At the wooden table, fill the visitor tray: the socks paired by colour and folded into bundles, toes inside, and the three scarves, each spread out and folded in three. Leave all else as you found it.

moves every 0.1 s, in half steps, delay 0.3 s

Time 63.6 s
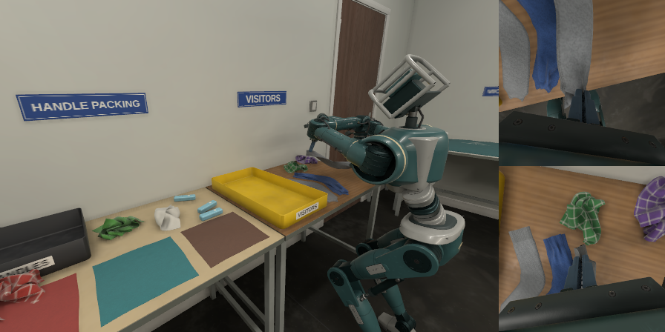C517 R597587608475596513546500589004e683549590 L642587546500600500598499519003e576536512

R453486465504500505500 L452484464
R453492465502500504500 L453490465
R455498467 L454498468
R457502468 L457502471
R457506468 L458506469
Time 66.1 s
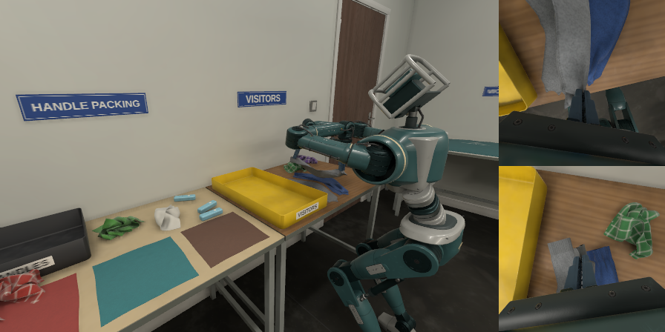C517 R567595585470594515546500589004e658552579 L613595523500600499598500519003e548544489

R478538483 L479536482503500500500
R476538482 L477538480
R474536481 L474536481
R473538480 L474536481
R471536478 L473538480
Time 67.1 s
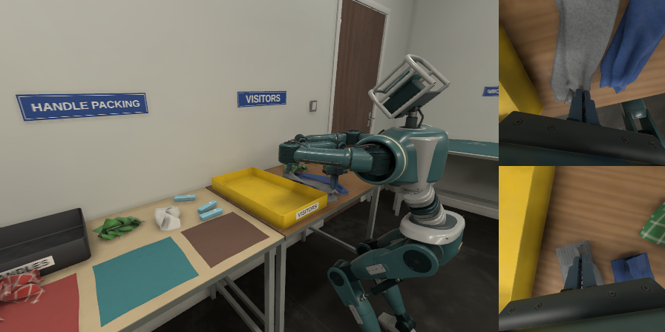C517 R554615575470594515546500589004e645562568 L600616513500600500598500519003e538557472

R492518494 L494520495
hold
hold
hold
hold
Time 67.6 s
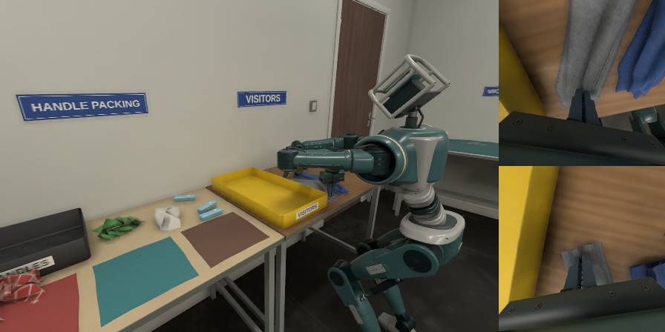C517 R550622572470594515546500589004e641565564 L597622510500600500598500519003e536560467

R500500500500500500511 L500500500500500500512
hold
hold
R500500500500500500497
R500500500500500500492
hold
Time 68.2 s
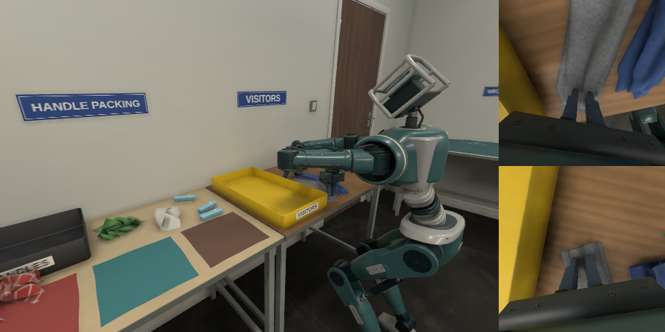C517 R550622572470594515546500589015e642565564 L597622510500600500598500519015e537560467

R500500500500500500509
hold
hold
hold
R500500500500500500512 L500500500500500500512
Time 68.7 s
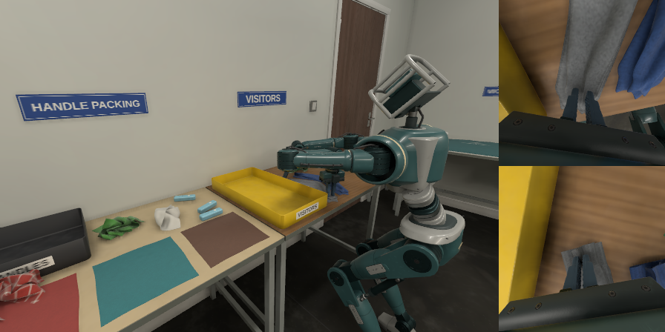C517 R550622572470594515546500589015e642565564 L597622510500600500598500519015e537560467

hold
hold
hold
hold
hold
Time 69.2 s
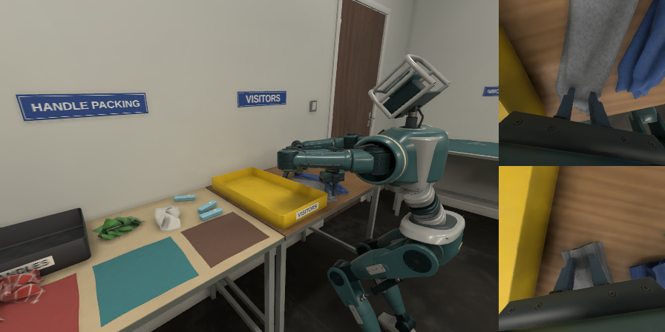C517 R550622572470594515546500589027e642565564 L597622510500600500598500519027e536560467

hold
hold
hold
hold
hold
hold
hold
hold
hold
hold
hold
hold
hold
hold
hold
hold
hold
hold
hold
hold
hold
hold
hold
hold
hold
hold
hold
hold
hold
hold
hold
hold
hold
hold
hold
hold
hold
hold
hold
hold
hold
hold
hold
hold
R500500500500500500509 L500500500500500500508
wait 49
R502500501500500500506 L500498500500500500507
R502488501 L500488500
R503472500500500500509 L498476499500500500504
R507452498 L498462499
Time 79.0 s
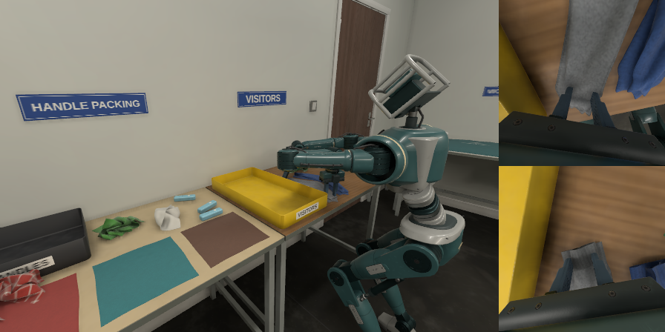C517 R550622572470594515546500589036e642565564 L597622510500600500598500519036e536560467

R510440497e504484511 L500454500e500468500
R507456498e506470509 L500466500
Re500480503
hold
hold
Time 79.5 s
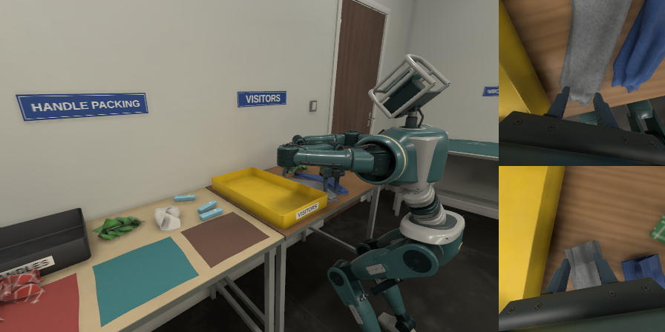C517 R552611572469594515546500589045e643559566 L597613510500600501598500519045e536555467

L500500500
hold
R515496504 L500500500500506500500
R546488512498500496500 L504502498500518500500
R570482517498498493503 L505502496502528501503
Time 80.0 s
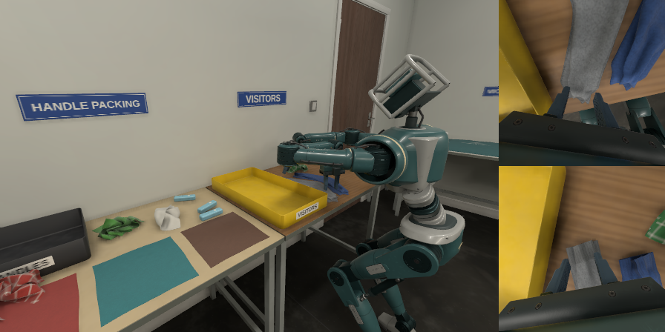C517 R552610572470594515546500589045e643558567 L597613510500600500598500518045e536555467

R577480517498498493500 L505502496500532503500
R578480516496498492503 L502504497500534503500
R578482516496498492500 L504504498502534501500
R578482516496498492500 L505502496500534500500
R578480516496498492500 L504502495500534500500
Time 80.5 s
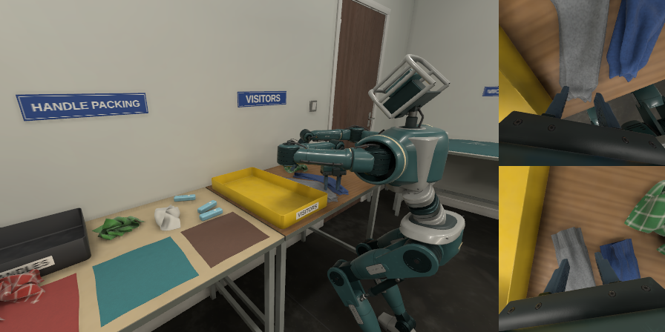C517 R571605576475596513544499590049e657556579 L598614509499600501600501490048e537555468

R577480517496498492503 L502502497502534501504e503494502
R577482517496498492500 L502504497502534501500
R578482516496498492500 L505504496502534501503
R578480516496498492500 L505504496500534503500
R577480517496498492500 L505502496500536503500
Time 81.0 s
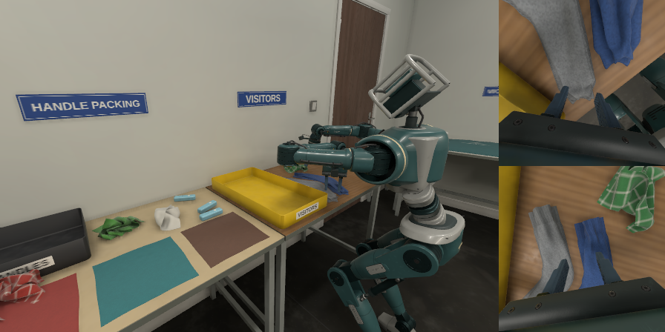C517 R590601581480598510543499590052e674553588 L599614508499600502592502462052e537555468

R577482517496498492500 L504502495500536500500
R578482516496498492503 L502502497500534500503
R578480516496498492500 L502502497502534501500
R577480517496498492505 L505502496502534501500
R575482516496498492500 L505504496502534501500
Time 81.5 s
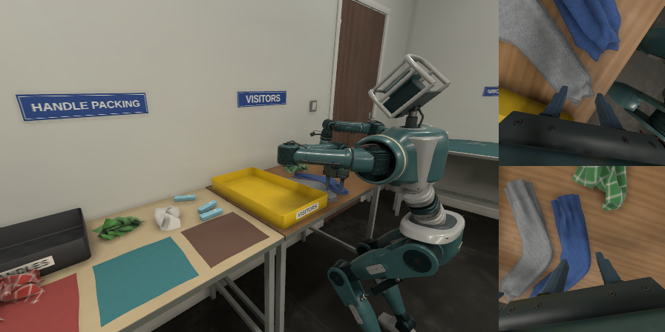C517 R612596585487599506541500591052e692551592 L600615507498600503574503433055e537555468

R575482516496498492506 L502504497502534501500
R577480517498498493500 L502502497502534501500
R577482517498498493500e562488491 L505502496500532503504
R578482516496498492500 L505502496499532502500e501494506
R576482515496498492500 L502502497500532500500
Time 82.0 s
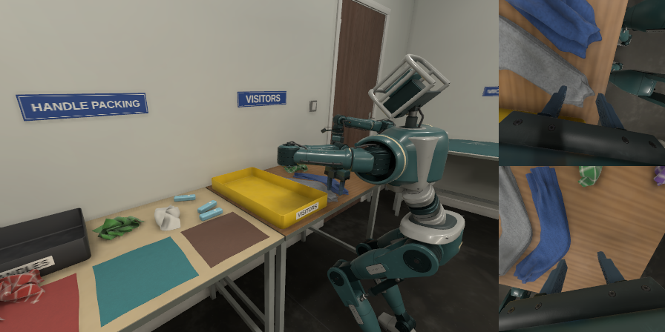C517 R633590590493600503540500592058e710550592 L601616507499600505548505413055e537556468

R575482516496498492500 L502504497502532501500
R562486514498498493503 L505504496502524501500
R531492508 L503500500500512500500
hold
hold
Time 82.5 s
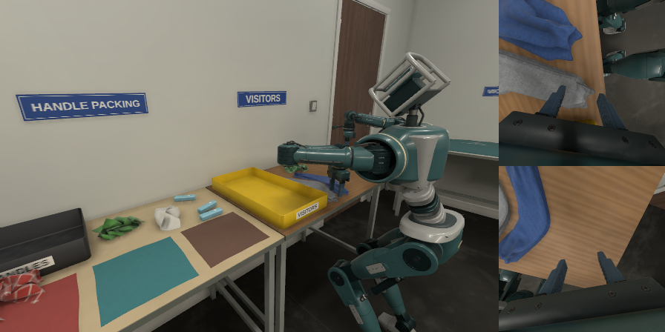C517 R654585595499600500538500593061e726548589 L602616506499600505521505402059e537555469

R500500500
L500500500
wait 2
L498512499500496500500
L497522498500490500503
L495526496500488500500
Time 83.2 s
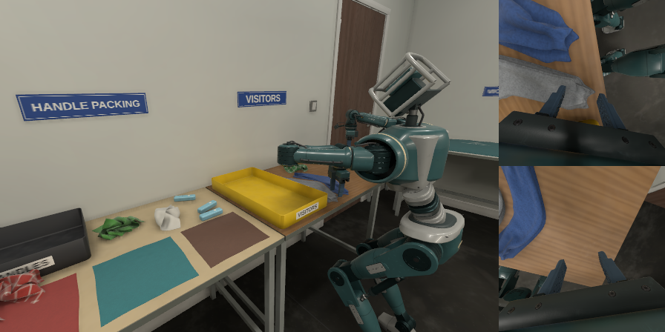C517 R654585595500600500538500593061e726548589 L602616506499600505520505402059e537555469

L494524498500490500500
L496524499500490500500
L497524498500490500500
L498514499
L498504499
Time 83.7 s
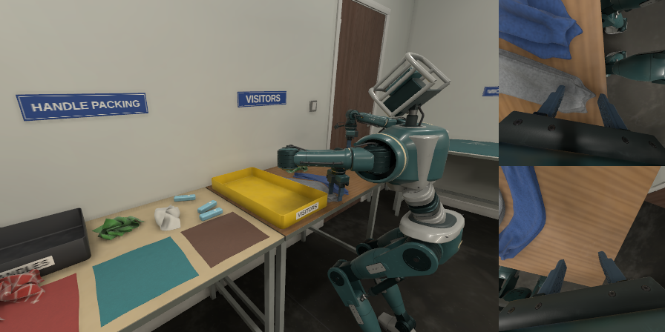C517 R654585595500600500538500593061e726548589 L601623505498600505530505405062e537560467

hold
hold
L497504508500500500487
L495504514500500500475
L495504516
L495504514500500500477
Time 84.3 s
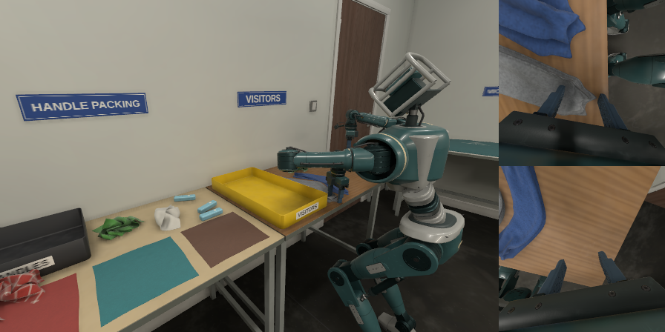C517 R654585595500600500538500593061e726548589 L600624505498600504532504405059e537561467

L496504512
L497504510498500499490
L497504510497500500490
L497504510497500500490
L497504508
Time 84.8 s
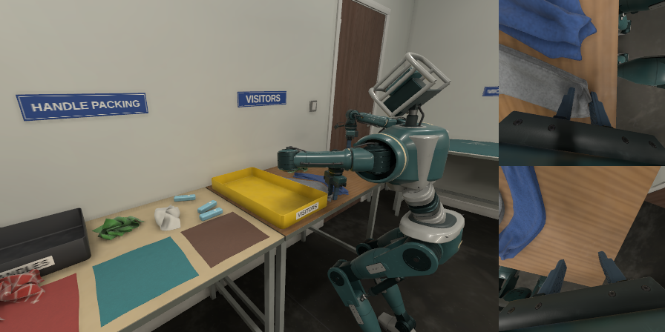C517 R654585595500600500538500593061e726548589 L599624509499600505532505405022e537561468

L498504506498500499495
L498504506
L499506504
hold
hold
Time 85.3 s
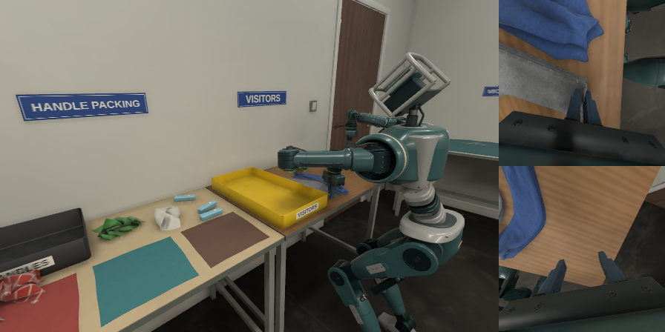C517 R654585595500600500538500593061e726548589 L598624511499600503532504405007e537560469

L499504502500500500497
hold
L500506503
hold
hold
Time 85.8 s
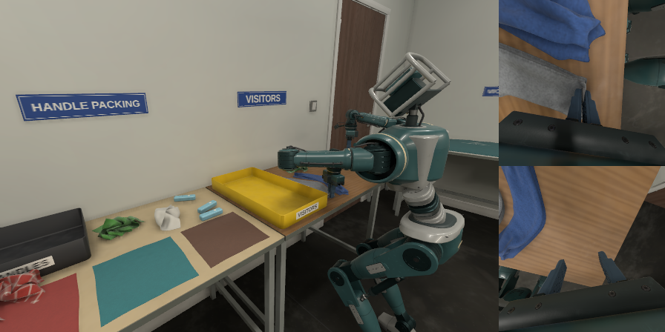C517 R654585595500600500538500593061e726548589 L598624512498600503533504406005e537560469

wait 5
L498486503498502499500
L497468508497502498500
L499460512496500499500
L498460516493500500500
L495462524490500497500
L493462530488500496500
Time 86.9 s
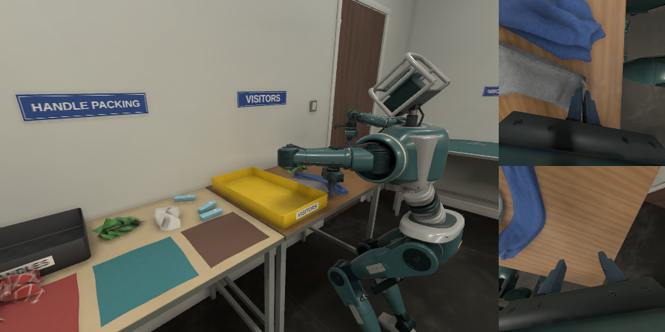C517 R654585595500600500538500593061e726548589 L598619513499600502532502405004e537557470

L493466537484500495500
L492470544479500494500
L491480546479500494500e519484539
L492486544482500494500e518488536
L491490543482498494500e521498538
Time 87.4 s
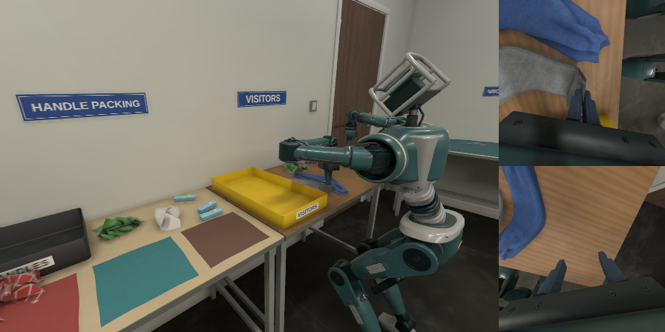C517 R654585595500600500538500593061e726548589 L596608523505599486532485407004e540553477

L488496543480498493500e523506540
R500502500 L485504544479498494500
L484508545479498494500
L482514544478498493500
L482520541480498493500e535510543
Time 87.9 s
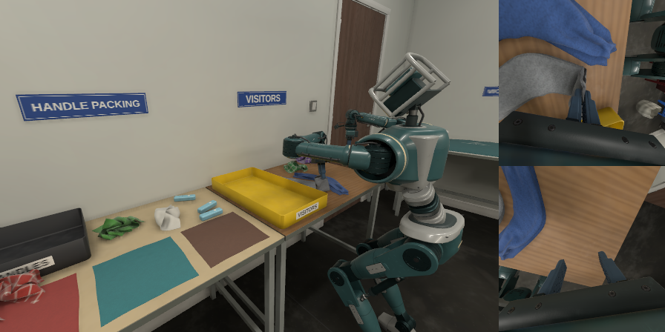C517 R654585595500600500538500593061e726548589 L592607534511595470532468411004e546552488

L484526538482498494500e538504543
L485530534482498494500e539508541
L486538529482500494500e543510542
L489540524486500495500e541512535
L494524515492500497500e526514522
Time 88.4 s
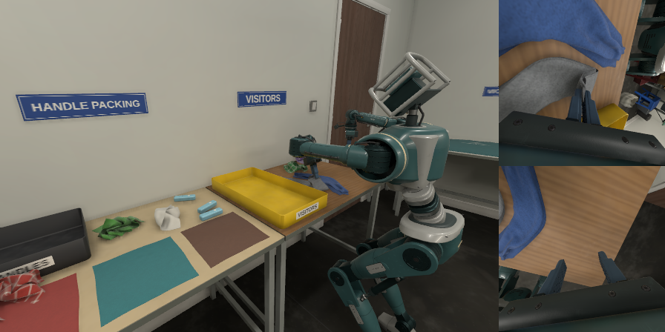C517 R654585595500600500538500593061e726548589 L587612545518586452531449420004e556555501

hold
hold
hold
hold
L502504507
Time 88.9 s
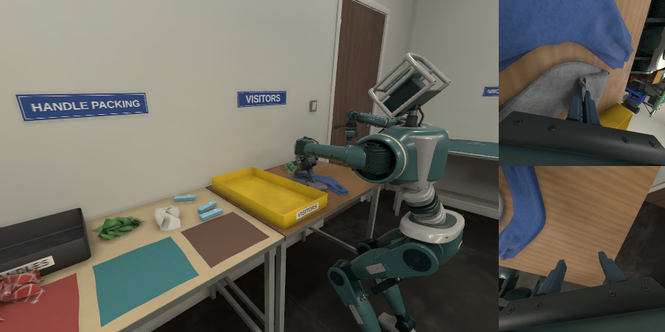C517 R654585595500600500538500593061e726548589 L586618548521582446529442424004e562558506

L504506511
L504506508
L502506507500500500510
L502504504500500500503
L500500500500500500508
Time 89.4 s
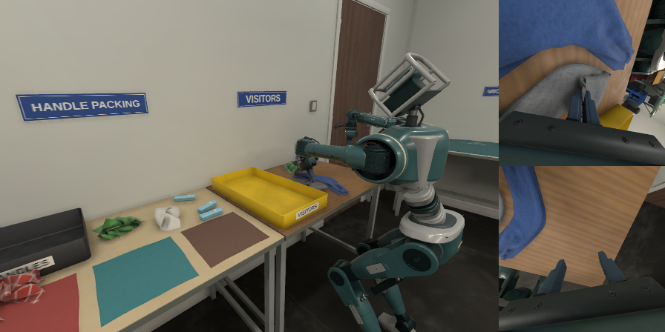C517 R654585595500600500538500593061e726548589 L586619550521582446529442424004e564558507

hold
L500498500
hold
L500500500500500500509
L500500500
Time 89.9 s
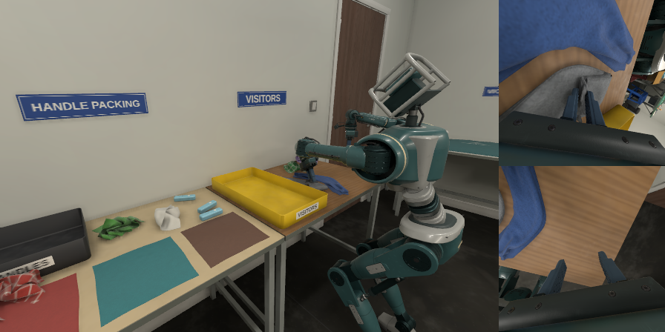C517 R654585595500600500538500593061e726548589 L586619550521582446529443423016e564559507

L499496502502500501506
L493488510503498502500
L484478518505494504504
L476464529509492504500
L471458536512490504500
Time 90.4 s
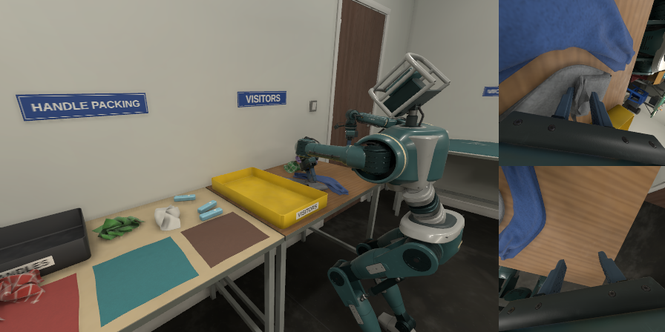C517 R654585595500600500538500593061e726548589 L585617551520583448531444423034e564558507

L480472523508494503500
hold
hold
hold
L480496513509488504506
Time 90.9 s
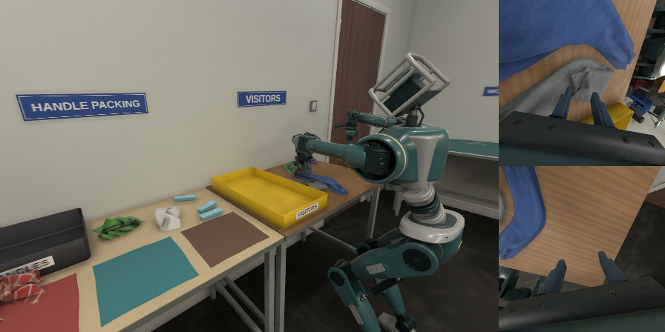C517 R654585595500600500538500593061e726548589 L580610557521586454536450421035e565554508

L462490524518476509511
L455488527522472511500
L458492526519472512514
L458496526516472512500
L456496525516474512512
L458498523514476511500
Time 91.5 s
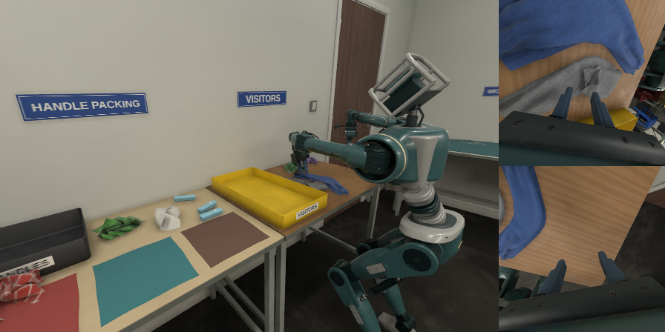C517 R654585595500600500538500593061e726548589 L571608562520593471555464424038e560550504

L458500523513476512500
L460504523512476511500
L460510523512476511500
L459518522510478510500
L459524522509478512500
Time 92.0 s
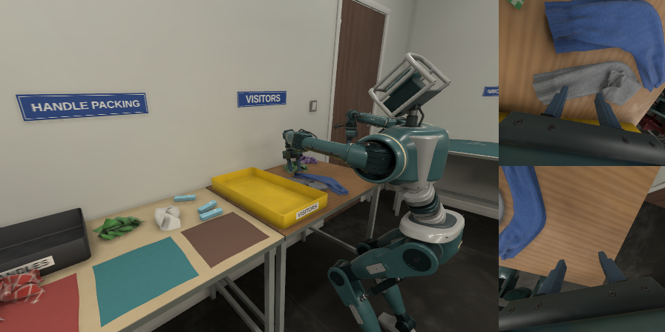C517 R654585595500600500538500593061e726548589 L561608568515598486573480435050e557549501

L462528521507478510500
L466528519506480509500
L479520512504486508500
L492508504
hold
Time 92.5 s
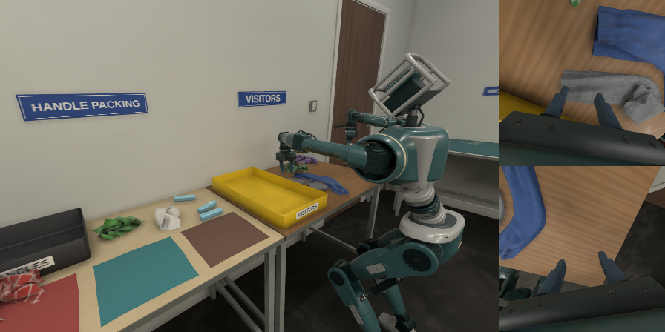C517 R654585595500600500538500593061e726548589 L549614573506600497588493453050e558552502

L500498500
hold
hold
L502500501
hold
hold
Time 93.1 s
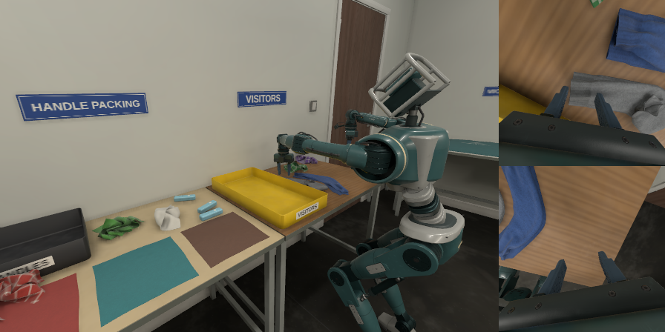C517 R654585595500600500538500593061e726548589 L548615574504600498589495455050e558552502

hold
L498512499
L497524498500500500497
L494530498500498500500
L494530498
L497530498
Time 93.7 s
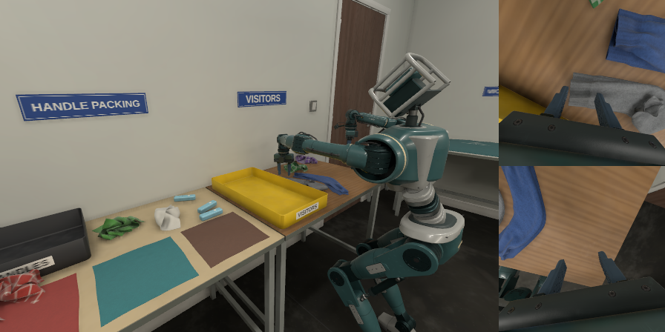C517 R654585595500600500538500593061e726548589 L548617574504600498589495454050e558554502

L495526496500498500500
L497518498501498498497
hold
hold
L497508500499500502500
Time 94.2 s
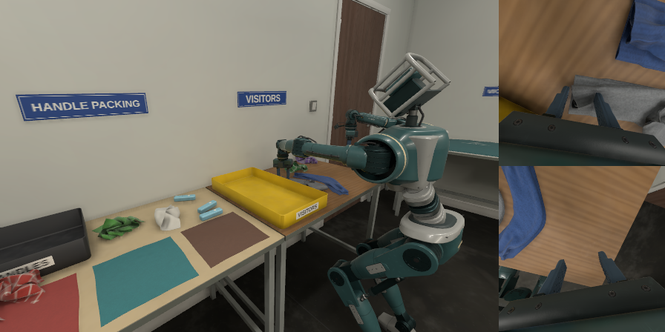C517 R654585595500600500538500593061e726548589 L547624573505600498590495456044e558557502

hold
L498508499499500502490
L502508497
L506508495500500503490
L510508493
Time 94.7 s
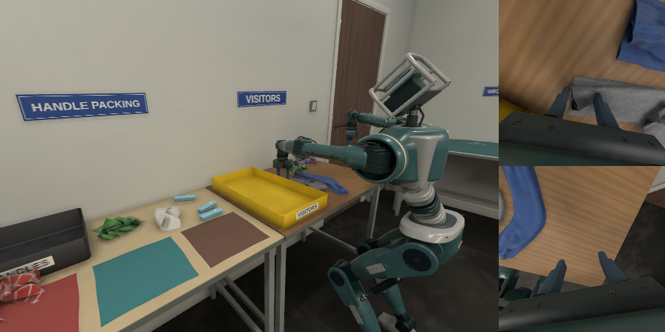C517 R654585595500600500538500593061e726548589 L547624573505600497590494456036e558557502

L509508494502500501490
L509508494502500501500
L506508495500500503493
L509508494
L508508496500500500496
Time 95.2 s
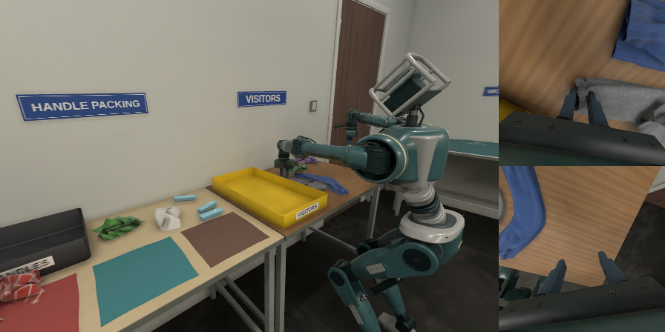C517 R654585595500600500538500593061e726548589 L549624572504600498590496456017e556556500

L506508495
L505508496500500500497
hold
L504508498
hold
